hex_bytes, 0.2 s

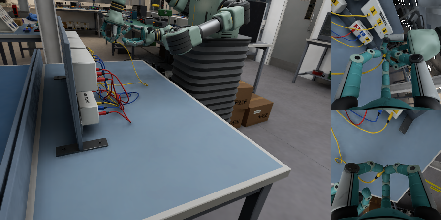R -268 197 1104, -22 97 -9, -45 -2 89, 3, tips 0 -15 132, 5 3 133, -6 5 132. L -191 171 1100, -95 9 -31, -9 -100 -3, 26, tips 0 21 147, 18 -10 146, -18 -11 146. Base. Camera 384, 4 46 89, 100 -8 0

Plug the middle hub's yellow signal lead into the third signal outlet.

800800800800800800FFF80080080080080080080080080077D7888787DE79F80AD0A800800800800800800800800800800800800
